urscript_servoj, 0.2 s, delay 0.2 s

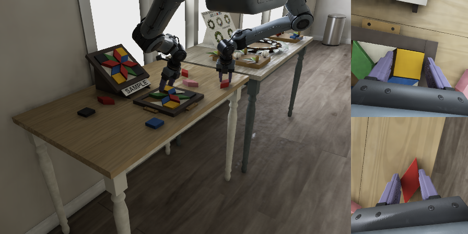R joints -22 43 -22 112 -23 -76 -53, 275 -353 38, 16 -34 -93, -90 -43 0, 39. L joints 43 -1 -83 62 -41 -61 -57, 469 -78 38, 40 3 -92, 6 -100 0, 67. Torso joints 577. Base. Camera -481 926 603, 58 -66 -48, -76 -65 -2
servoj([-0.3798, 0.7541, -0.3902, 1.9613, -0.4029, -1.3351, -0.9302]) # right
rq_move(148) # right
servoj([0.7503, -0.0137, -1.4507, 1.0851, -0.7225, -1.0565, -0.9948]) # left
rq_move(73) # left
set_torso([0.577])
set_base([0.000, 0.000, 0.0000])

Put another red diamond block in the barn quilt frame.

servoj([-0.4140, 0.7238, -0.3201, 2.0044, -0.4498, -1.3673, -0.9456]) # right
rq_move(176) # right
servoj([0.7473, 0.0019, -1.4082, 1.1362, -0.7775, -1.0962, -0.9748]) # left
set_base([0.000, 0.000, 0.0002])
